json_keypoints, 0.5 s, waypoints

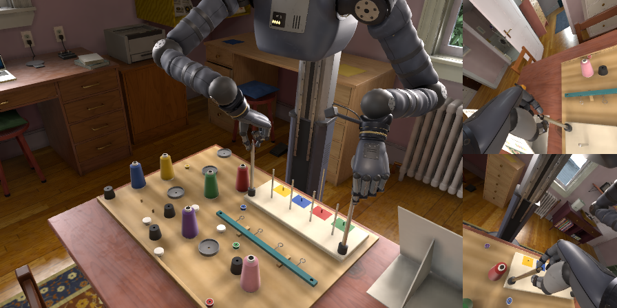R 313 32 221, 0 0 -100, -93 37 0, 7, tips 15 31 125, 16 63 125, 6 43 74, -10 40 66, -21 39 60. L 352 370 221, 1 -1 -100, -91 -42 0, 7, tips 15 -31 124, 15 -63 125, 6 -43 74, -10 -41 66, -22 -39 60. Base. Camera 1048 582 746, -65 -56 -52, -65 76 -1
{"right": {"points": [313.2, 32.2, 340.8, 325.5, 27.3, 220.7, 300.1, 37.3, 220.8], "thumb": [14.6, 30.7, 124.7], "index": [15.5, 62.8, 125.2], "middle": [6.1, 43.2, 74.4], "ring": [-9.8, 40.0, 65.6], "little": [-21.0, 38.8, 59.6]}, "left": {"points": [351.5, 370.7, 341.2, 340.1, 364.0, 221.2, 364.6, 375.2, 221.3], "thumb": [15.4, -31.1, 124.0], "index": [15.3, -63.0, 124.9], "middle": [6.5, -43.0, 74.1], "ring": [-9.8, -40.6, 65.7], "little": [-21.6, -39.3, 59.6]}, "base": [0.0, 0.0, 0.000]}

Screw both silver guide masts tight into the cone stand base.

{"right": {"points": [313.2, 33.0, 340.8, 322.9, 35.6, 220.8, 303.6, 30.4, 220.7], "thumb": [14.6, 36.7, 123.7], "index": [15.5, 58.8, 125.2], "middle": [5.7, 43.4, 74.1], "ring": [-9.8, 40.0, 65.4], "little": [-20.9, 38.9, 58.9]}, "left": {"points": [352.6, 368.0, 340.9, 346.9, 356.6, 220.9, 359.0, 378.8, 220.9], "thumb": [15.2, -30.5, 124.1], "index": [15.9, -58.7, 125.0], "middle": [6.4, -43.1, 74.3], "ring": [-9.9, -40.6, 65.5], "little": [-21.3, -38.9, 59.3]}, "base": [0.1, 0.0, 0.000]}
